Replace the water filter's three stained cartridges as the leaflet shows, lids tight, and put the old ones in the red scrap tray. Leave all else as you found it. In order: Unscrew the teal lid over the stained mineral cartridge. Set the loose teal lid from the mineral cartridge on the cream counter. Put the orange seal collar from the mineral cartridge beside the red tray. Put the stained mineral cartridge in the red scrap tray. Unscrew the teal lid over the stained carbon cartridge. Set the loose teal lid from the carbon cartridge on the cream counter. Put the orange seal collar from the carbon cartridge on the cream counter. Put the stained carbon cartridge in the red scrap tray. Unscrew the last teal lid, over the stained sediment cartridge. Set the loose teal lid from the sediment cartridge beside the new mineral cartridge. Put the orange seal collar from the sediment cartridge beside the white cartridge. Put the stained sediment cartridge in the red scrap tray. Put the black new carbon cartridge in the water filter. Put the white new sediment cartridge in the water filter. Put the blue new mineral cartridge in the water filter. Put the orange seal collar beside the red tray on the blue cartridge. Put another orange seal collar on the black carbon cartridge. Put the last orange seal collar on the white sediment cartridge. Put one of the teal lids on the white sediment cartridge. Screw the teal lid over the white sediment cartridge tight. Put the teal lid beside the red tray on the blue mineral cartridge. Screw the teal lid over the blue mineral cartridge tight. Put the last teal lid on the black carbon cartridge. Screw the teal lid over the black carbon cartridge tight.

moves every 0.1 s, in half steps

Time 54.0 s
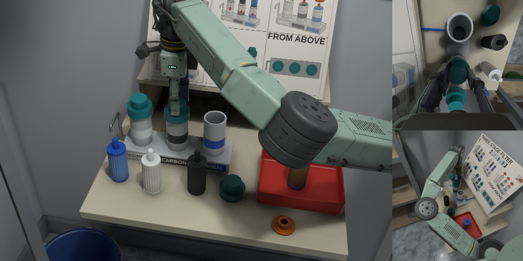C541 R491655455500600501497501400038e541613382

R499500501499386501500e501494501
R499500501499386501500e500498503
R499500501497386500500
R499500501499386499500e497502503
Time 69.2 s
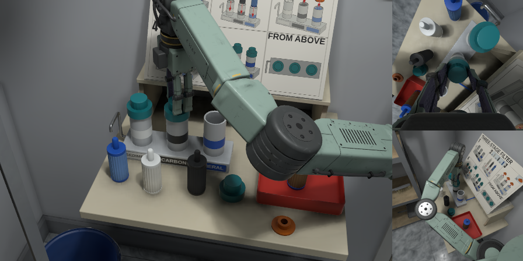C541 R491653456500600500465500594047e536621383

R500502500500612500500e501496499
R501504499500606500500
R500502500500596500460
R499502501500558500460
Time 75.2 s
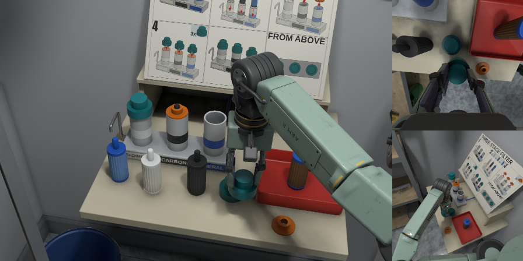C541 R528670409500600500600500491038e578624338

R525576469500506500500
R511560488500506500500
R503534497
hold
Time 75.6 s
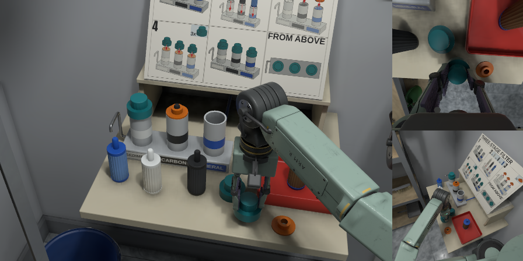C541 R530681406500600500599500488038e583632334

R500500500
hold
hold
R500512500
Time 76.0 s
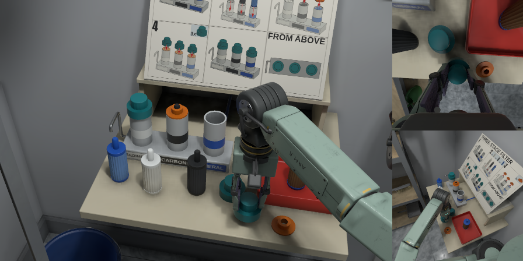C541 R530681406500600500599500488038e583632334

R500522500
R500524500
R500518500
R500510500
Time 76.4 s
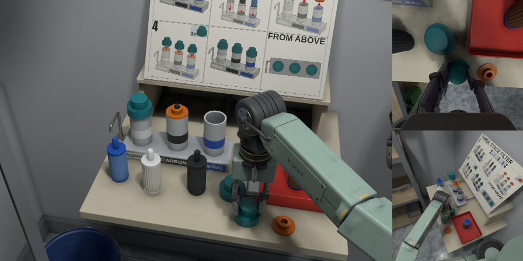C541 R530685406500600500599500488038e583633333

R500506500500500500516
R500504500
hold
hold
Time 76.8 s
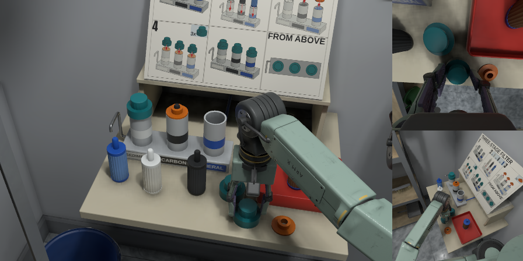C541 R530686406500600500599500488055e583634333

hold
hold
hold
hold
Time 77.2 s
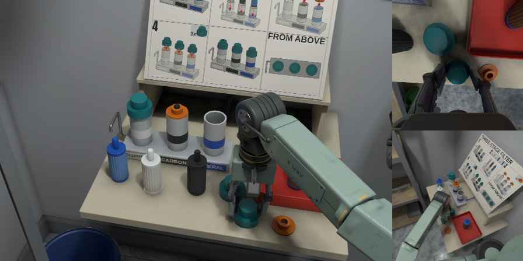C541 R530686406500600500599500488055e583634333

R500482500500502500500
R499462501500510500486e496492504
R491442510500528500500e478490513
R482434524500548500500e472462523
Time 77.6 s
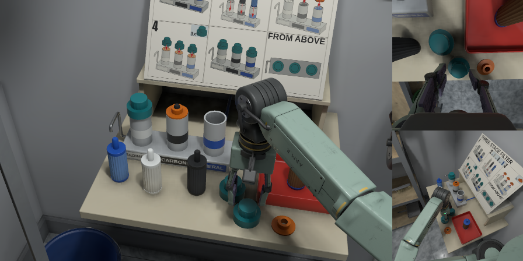C541 R529677408500600500597500474047e581632334

R469434542500566500500e455448535
R458438554500576500500
R450446563501586499500
R447452566500592500500e424480558
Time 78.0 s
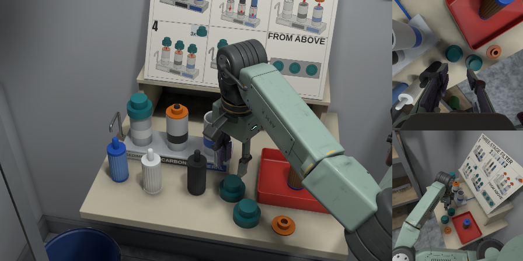C541 R520664419500600501566500425041e568625343

R446456567499596501500e432472562
R446458567499598501500e430484567
R445460569500600500500
R445464569500600500500e442484572
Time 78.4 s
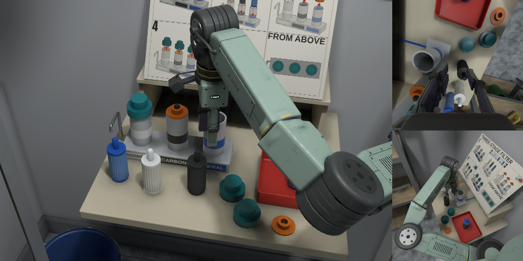C541 R508655434501600500500500400041e553622357

R445464571501598501500e449478575
R445466571501592501500
R443470570501586501500
R445476569500580503500
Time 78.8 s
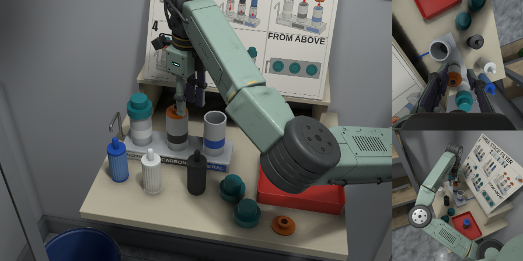C541 R498649447501600500444501417041e541619375

R458488554500568503500e471498560
R470498537500556503500e488486540
R481502518500532503500e500484518
Re502492504
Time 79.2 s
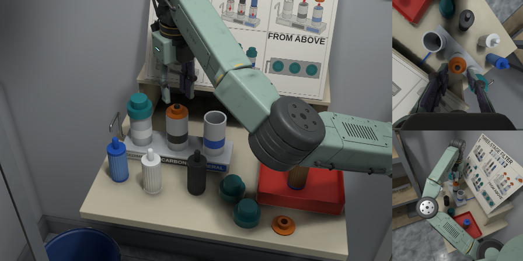C541 R491647455500600500416500445041e537618385

R500500500501502501500
hold
R500502500
hold
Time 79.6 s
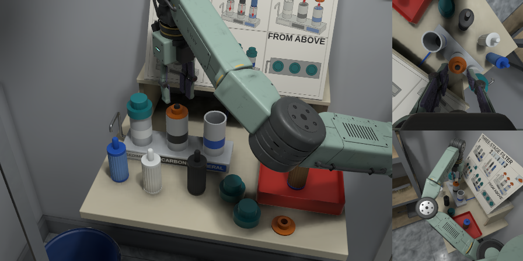C541 R491648456500600500416500446041e538618384

hold
hold
R500510500
R500520500
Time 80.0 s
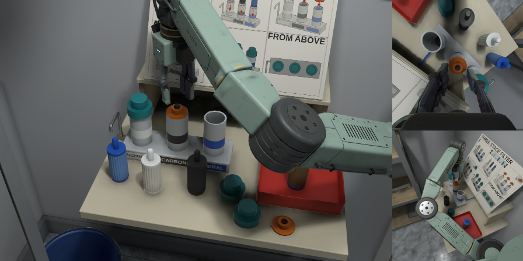C541 R491649456500600500416500446041e537618384

R499526499
R500526500
R500524500
R500522500
